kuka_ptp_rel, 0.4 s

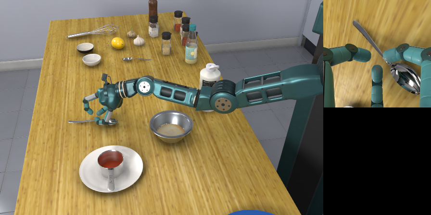R joints 68 59 39 26 -24 154, 401 -698 933, 32 -51 -80, -43 67 -60, 22, tips 0 -19 137, 17 10 136, -16 9 136. Torso joints 581. Camera 1088 90 1749, -65 -46 -61, -58 82 0

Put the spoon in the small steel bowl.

PTP_REL {A1 -0.10, A2 -0.54, A3 -3.16, A4 3.56, A5 3.80, A6 -3.42}
GRIP(22.1)
